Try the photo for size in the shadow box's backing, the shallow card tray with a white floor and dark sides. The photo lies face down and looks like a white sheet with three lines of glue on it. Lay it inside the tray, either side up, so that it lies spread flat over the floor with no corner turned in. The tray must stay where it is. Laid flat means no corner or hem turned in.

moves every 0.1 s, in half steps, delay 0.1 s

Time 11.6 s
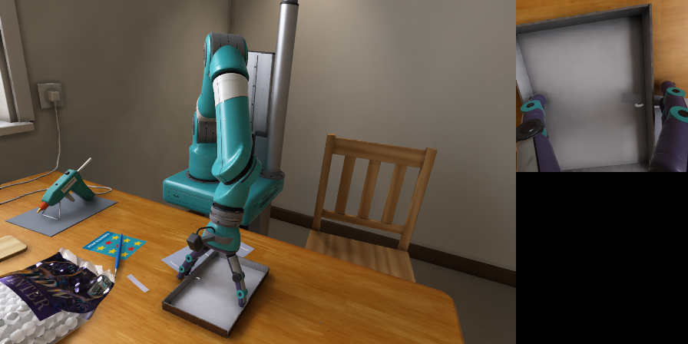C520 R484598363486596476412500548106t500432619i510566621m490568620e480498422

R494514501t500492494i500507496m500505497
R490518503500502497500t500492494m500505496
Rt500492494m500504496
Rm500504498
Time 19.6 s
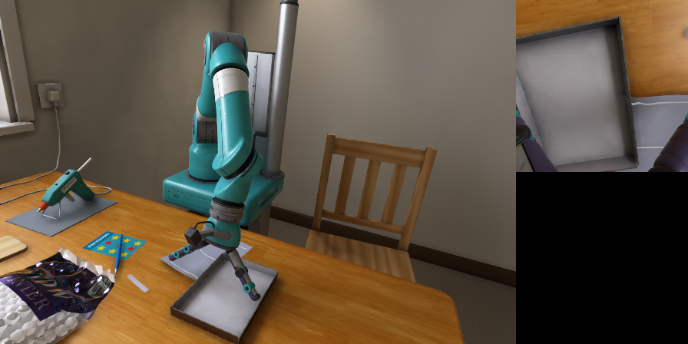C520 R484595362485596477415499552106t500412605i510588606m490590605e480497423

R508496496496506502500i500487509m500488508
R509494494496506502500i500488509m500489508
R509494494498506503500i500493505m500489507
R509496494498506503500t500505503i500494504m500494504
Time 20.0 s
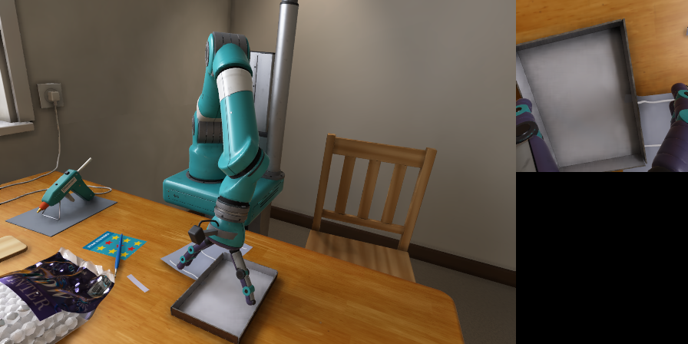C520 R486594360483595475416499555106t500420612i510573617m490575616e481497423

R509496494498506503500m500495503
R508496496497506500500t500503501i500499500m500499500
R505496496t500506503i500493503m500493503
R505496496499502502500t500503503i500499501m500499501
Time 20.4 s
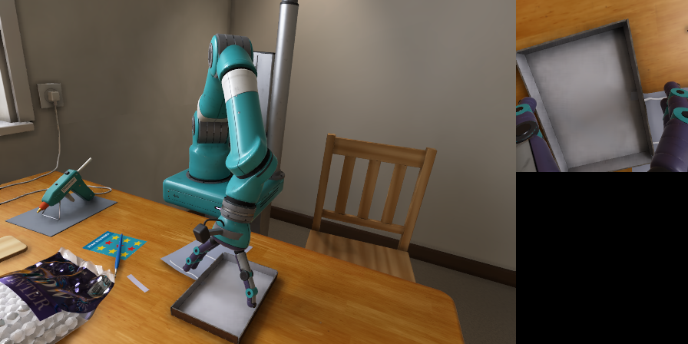C520 R488593359481595475419499559106t500424614i510569619m490569619e483498423

Rt500502502
Rt500504503i500502499
hold
hold
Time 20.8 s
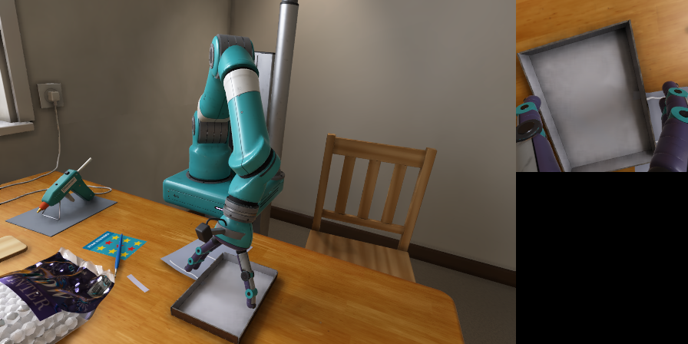C520 R488593359480595475419498559106t500429618i510568620m490569620e484498423

hold
R497508500
R497514500
R499520502
R499520502
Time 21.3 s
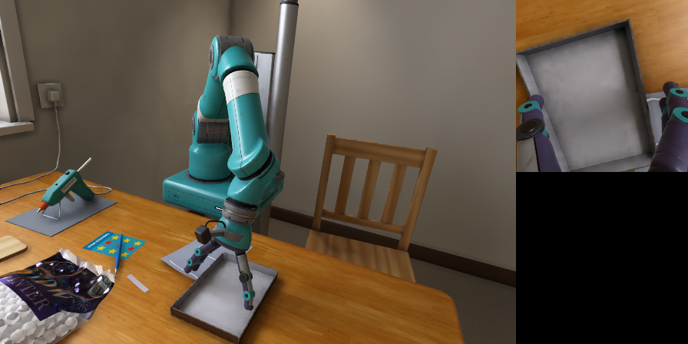C520 R488594359480595475419498559106t500430619i510568620m490569620e484499422

R499518502498500499500
R500514500498500496500
R496510502
R493506502
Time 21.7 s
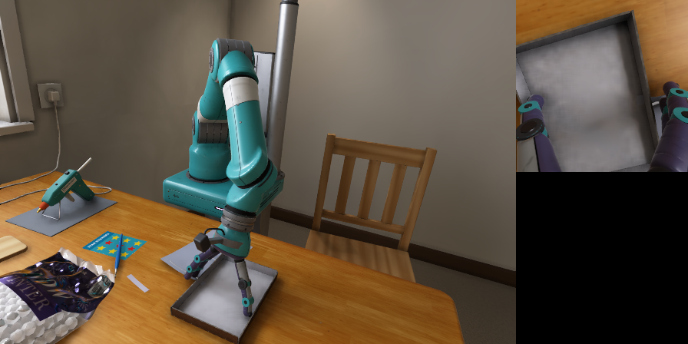C520 R488598359481595474419500559106t500430619i510568620m490569620e484500421

R491506506
R491508506
R495510504498498496500m500498501
R498512503495498494500
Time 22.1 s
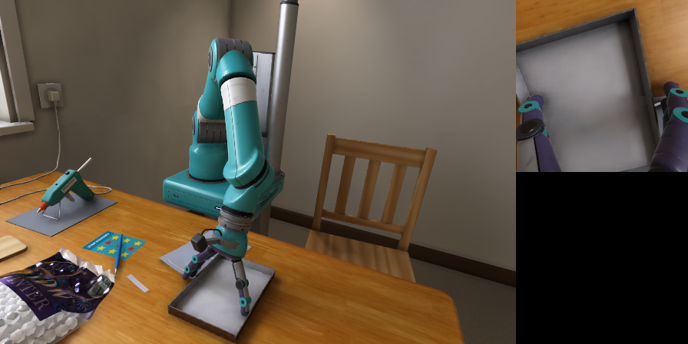C520 R486598360481595474419499559106t500430619i510568620m490570619e483500421

R496514502495498494500
R497512500m500495503
Rm500494504
Rm500493504
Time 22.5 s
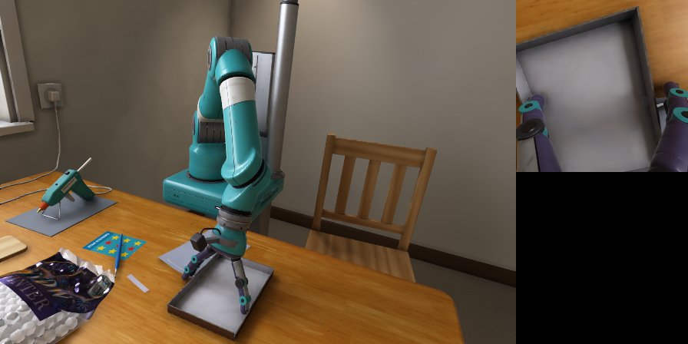C520 R486599361482595473418501558106t500431619i510568620m490572617e483499421

R498514499t500494496i500505497m500497501
R501518496495500494500t500492494i500506496m500498500
R503524492t500492494i500505497
R503522492t500491494m500498501
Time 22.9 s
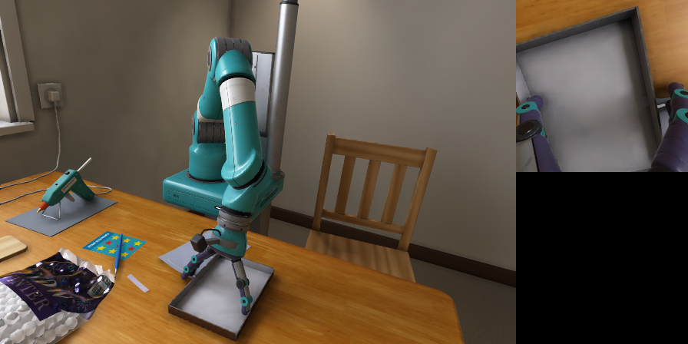C520 R487599360483594472418502557106t500429617i510572617m490575615e483500421

Rt500495497m500495504
hold
Rm500493506
R498518496t500489492i500506495m500499501
R502522491494502495500t500488491i500507495m500500501
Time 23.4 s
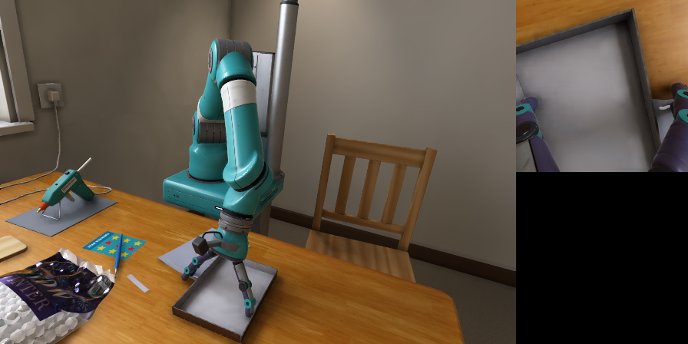C520 R487600360482595473418501557106t500426615i510574616m490577613e483501420

R504526488492504497500t500487490m500501500
R504524488t500486489
R503524490t500485488i500501499
Rt500484487m500499501
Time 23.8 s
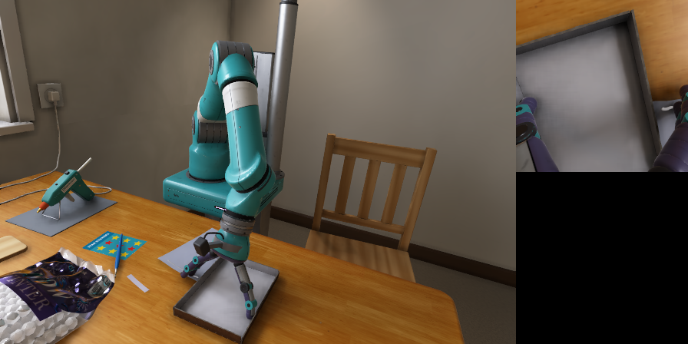C520 R488600359481594472419501558106t500425614i510580612m490580612e484502420

R502524491t500482486
Rt500482485m500500501
Rt500496496m500496503
Rt500502501
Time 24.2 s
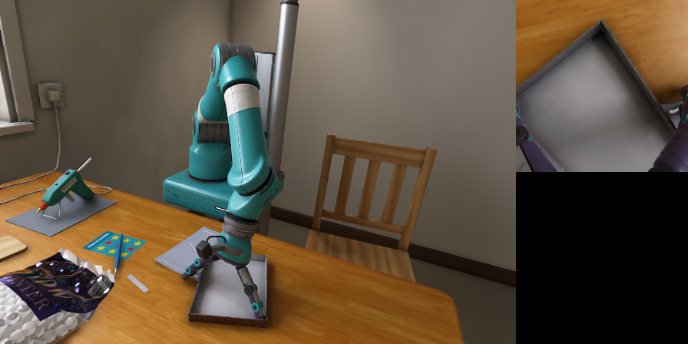C520 R489601358480594473419500558106t500410603i510581611m490584609e485503419

Rt500503503m500493505
R497516498t500506505m500492506
Rt500506505m500491506
Rm500490507
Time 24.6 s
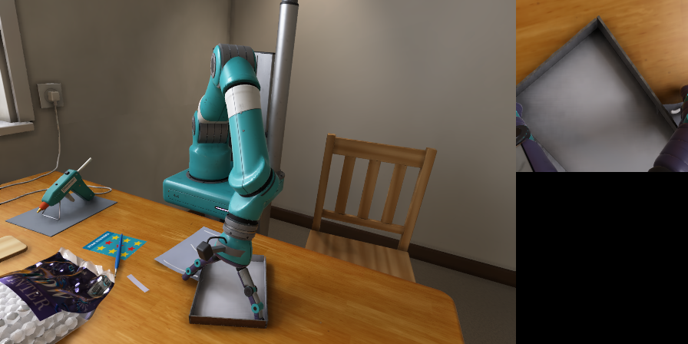C520 R489601358480594473419499558106t500415607i510581611m490585608e485503419

Rt500503503m500489507
R493510502t500508506i500495503
R490502507494500491500t500507506i500495504m500488509
R490496510493498490500t500505504i500495504
R492494511492494491500t500505504i500496504m500495504
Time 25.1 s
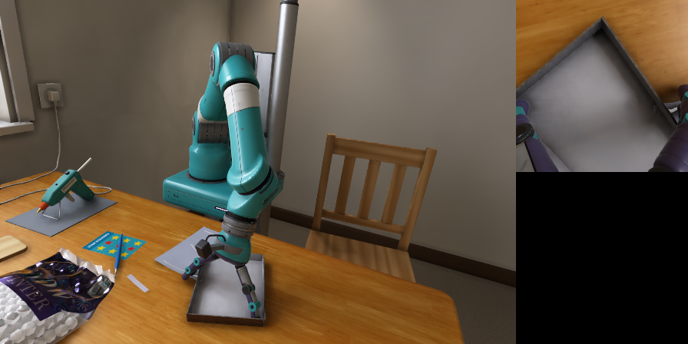C520 R488600359481594472418500558106t500420611i510577613m490582610e484502420

R496494509493488492500t500504503i500497502m500497502
R500498507496482495500t500501501m500501499
R502500507498476496500t500507504i500493503m500498501
R504500508500472497500t500512506i500489505m500493504
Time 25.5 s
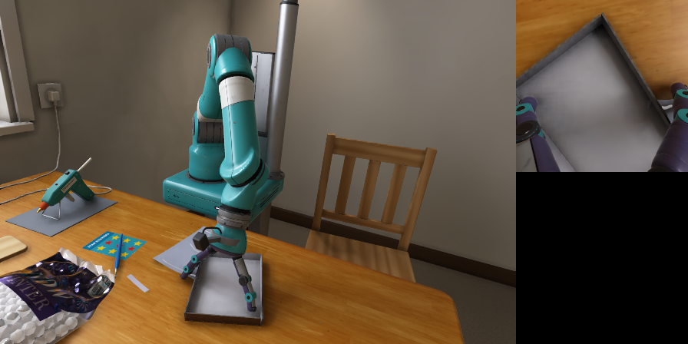C520 R487599361486594469414504551106t500425615i510574617m490580612e482498423

R504500508498470499500t500501500i500501500m500497502
R503502510498468499500t500496498m500496503
R503502510498470499500i500506497m500495504
R504502508501474498500m500493504
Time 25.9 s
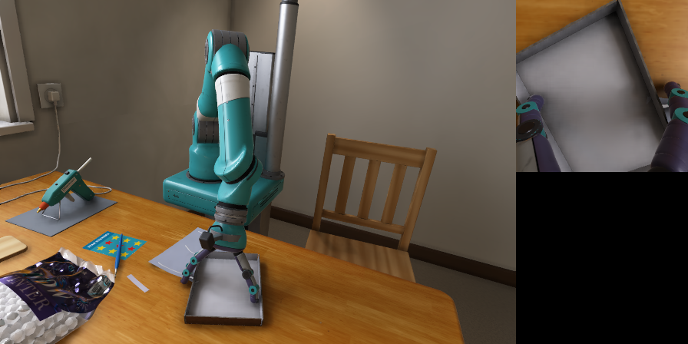C520 R488599363493594466405505531106t500429617i510571618m490579613e481496424

R504502505501480498500t500499499m500492505
R502504504500488497500m500492505
R500504503498494499500m500492505
Rm500492505
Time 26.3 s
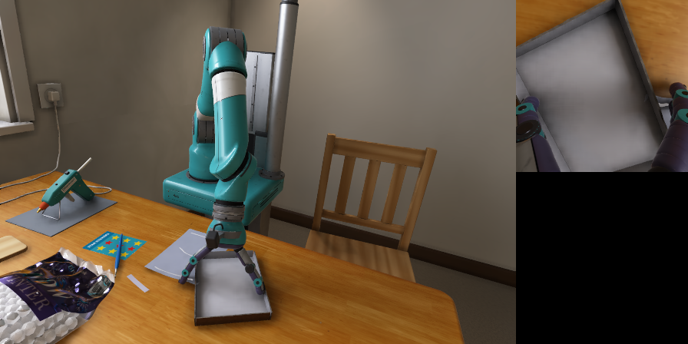C520 R489598364498594466402505517106t500426616i510573617m490576615e479495425

Rm500492505
Rm500491505
hold
R498502499501500498500t500504502i500495503m500491505
R494496501504500501500t500504503m500492505
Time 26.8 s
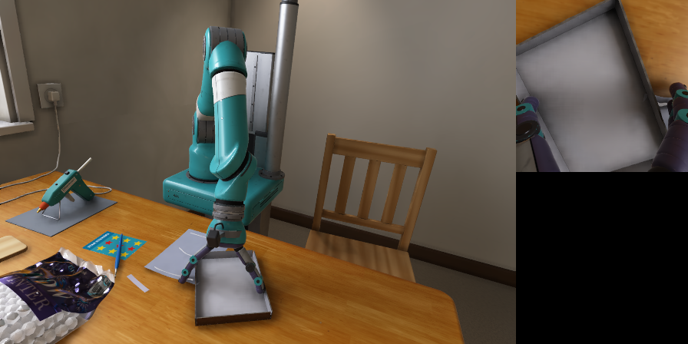C520 R489598365498594465401504516106t500426616i510573617m490575616e480495425

R492492504507496500500
R494492508507490500500t500499500i500500501m500498501
R496494515510480500500t500504502i500495502m500495502
R500498517513472500500t500502501i500499501m500499500
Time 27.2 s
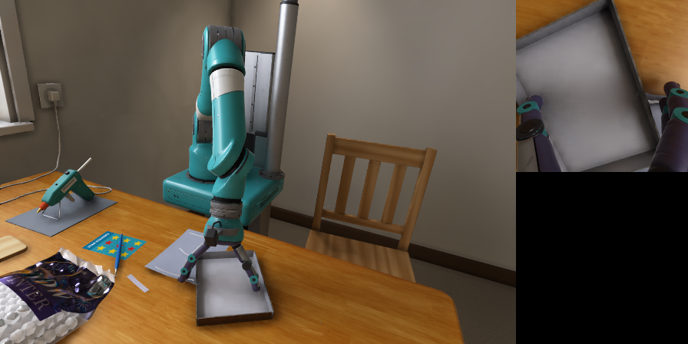C520 R488597365498595469401502513106t500429618i510569619m490569620e478494426

R501500516514470498500
R502502514511474498500
R502506511507480500500m500501500
R501508506504488501500
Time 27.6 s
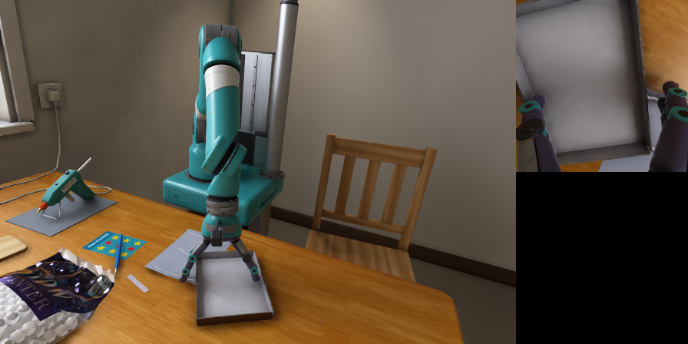C520 R488597369504597478400502494106t500431619i510568620m490567620e477493426

R500510503502494501500
R499510502500498503500
R499508502
hold
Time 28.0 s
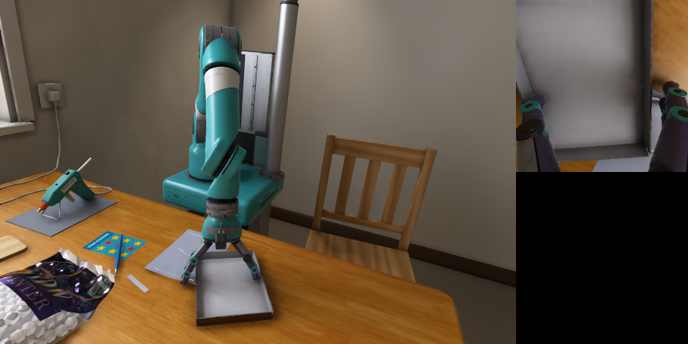C520 R488598370503598479401501488106t500431619i510568620m490569620e477494425

hold
R504510498500506497500t500496498i500503498m500502499
R506514495498510499500t500495497m500503498
R505512494498514499500i500503498
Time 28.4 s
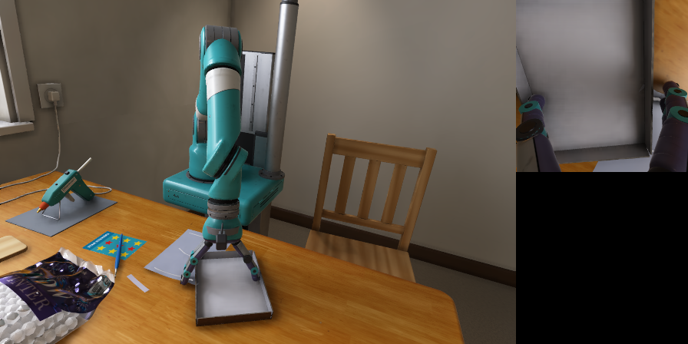C520 R488599370502598479401500489106t500431619i510569620m490570619e477494425

R502510494497516498500t500497497
R500510493497520498500t500497498
R499508492497522498500
R499508492497522498500m500498501
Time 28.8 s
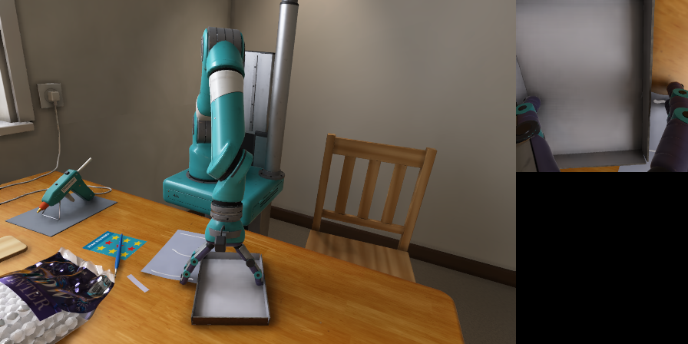C520 R489599368500597477400500500106t500427616i510572618m490574617e479495424

R499508494496520499500t500501500i500495502m500497501
R500506497497514498500t500505503i500492504m500494503
Rt500507504i500492504m500493504
Rt500511506i500491504m500490506
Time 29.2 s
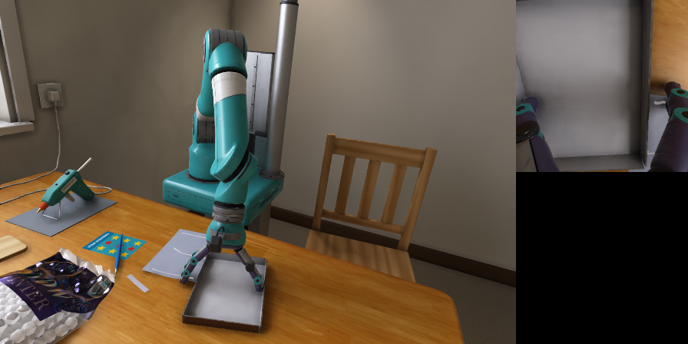C520 R488599367496597475401499512106t500427616i510568620m490574616e480496424

hold
Rt500507504i500495502m500491505
Rt500506503m500491505
Rt500497498i500510494m500498501
Ri500512493
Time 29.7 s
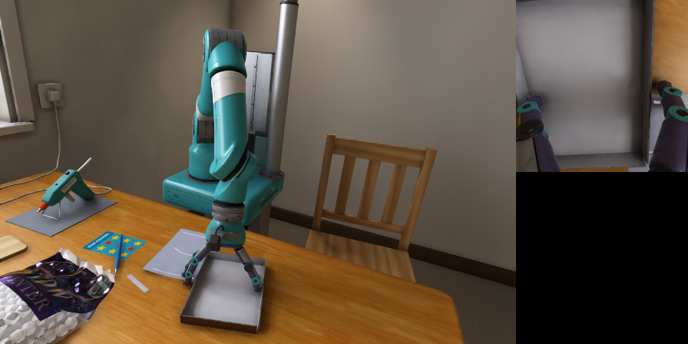C520 R488599367497597474401500513106t500430618i510563622m490573617e479496424

Rt500497498i500512493m500497501
Ri500504498
Ri500499501
Rt500497499i500499501m500498502
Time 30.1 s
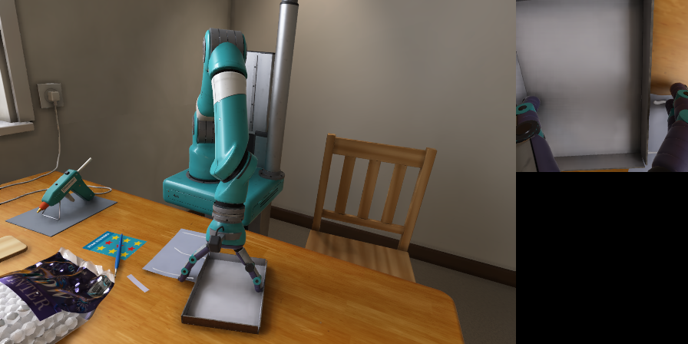C520 R488599367496597475401500513106t500427616i510574616m490574616e480496424

R500508500496504499500
R501510498492506501500
R501512496490510500500t500498498
R500512493490514500500
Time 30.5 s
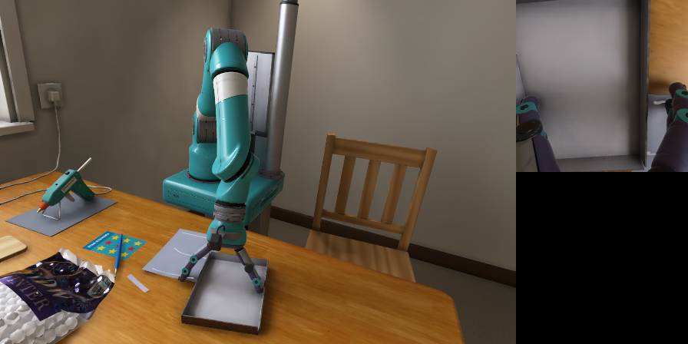C520 R488599366495596471401499515106t500426616i510573617m490574617e480496424

R500512493490518500500
R498512493493520500500t500498498m500497501
R496512492493520500500
R496510492494520498500
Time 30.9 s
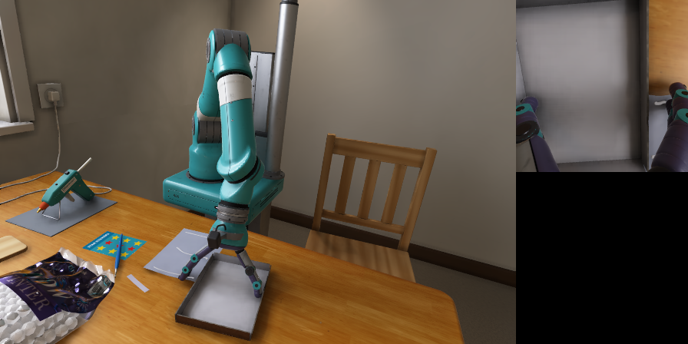C520 R488599365490594466403499526106t500425615i510573617m490574616e482496424

R498510493496518499500
R496510495498514499500m500496503
R498510496500510497500t500499500
hold
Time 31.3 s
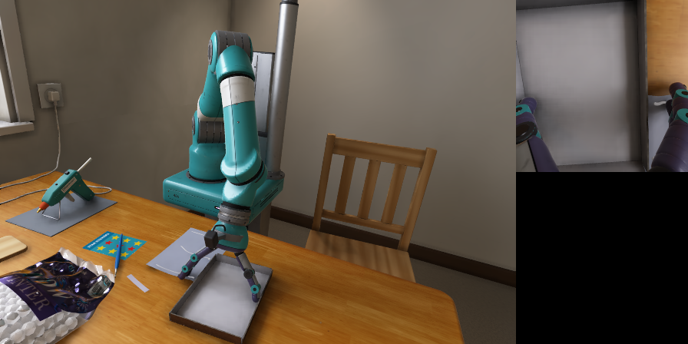C520 R487599364486593465406498534106t500425614i510573617m490574616e483497424

Rt500500501
hold
Rt500499499i500502499m500497502
R497512500t500494496i500505496m500502499
R493516502502502497500t500494495m500503498
R493516502t500493495
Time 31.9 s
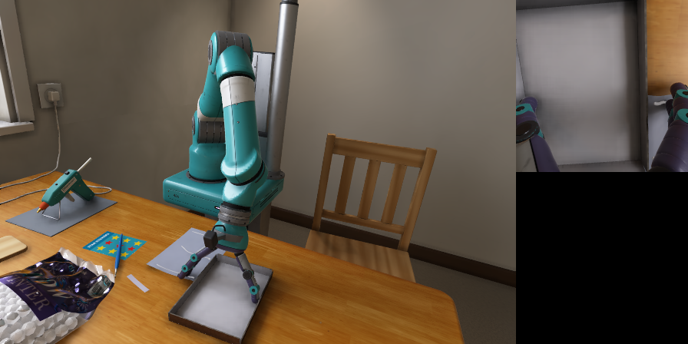C520 R487599364485593466406498535106t500425615i510575616m490574616e483497424

Rt500493495m500505497
hold
Rt500494495m500507496
hold
R493516502500504497500t500487489i500507496m500516490
R488518503t500486488m500517488
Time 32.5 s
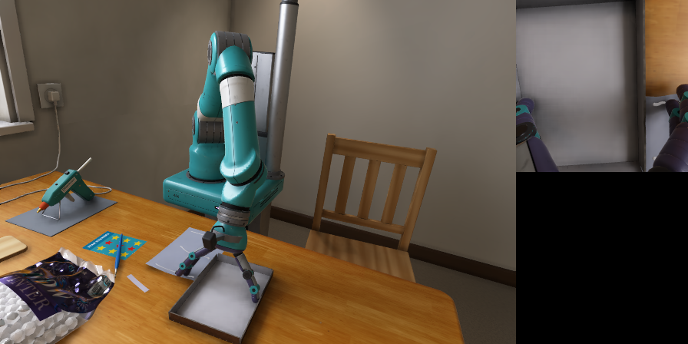C520 R487600364485593467406497535106t500422613i510578613m490574616e483497424

R488518503500504497500t500486487m500518486
Rt500491490i500501499m500511489
Rt500503503i500496503m500501499
Rt500512510i500490507m500493506
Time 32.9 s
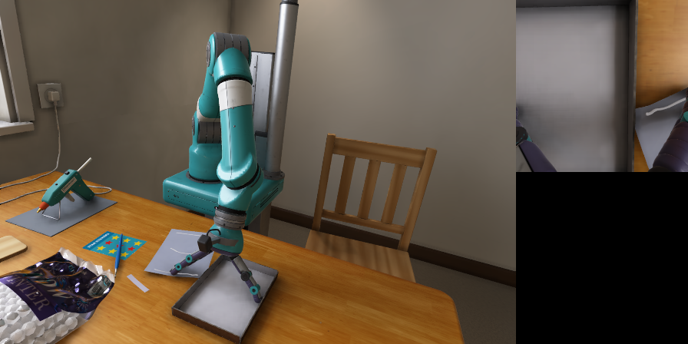C520 R485602365485593468407498537106t500412604i510585609m490590605e482498423

Rt500520514i500484510m500486512
R498502499t500520513i500486508m500487511
Rt500522512i500485506m500483511
Rt500515509i500492504m500488508
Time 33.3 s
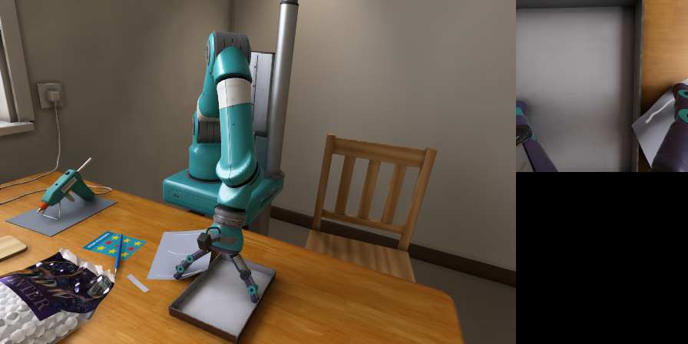C520 R485601365486593467407499537106t500419610i510574617m490585609e482497423

Rt500511507i500496501m500491505
Rt500507505i500501500m500495503
Rt500505503i500503499m500496502
Rt500504503i500503499m500497502
